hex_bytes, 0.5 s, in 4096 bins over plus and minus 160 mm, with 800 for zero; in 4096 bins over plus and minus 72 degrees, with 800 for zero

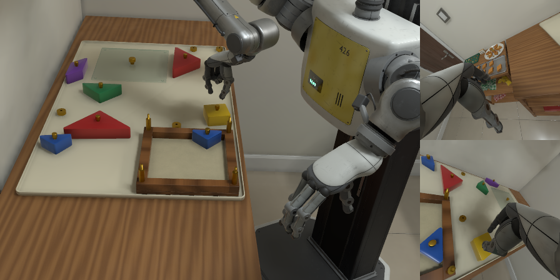R 60 692 1238, -2 100 0, -77 -1 64, 13, tips 15 30 134, 16 71 136, 7 47 81, -11 44 72. L 220 577 629, 0 100 0, 90 0 43, 104, tips 9 10 133, 25 -112 135, 6 -113 135, -11 -113 131. Base. Camera 810, 3 57 82, 100 -6 0

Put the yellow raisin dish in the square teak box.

6B68B591880C7EE9F4DF3800800800800800800800800800800800800800800800800800800000800800800800800800800800800800800800800800800
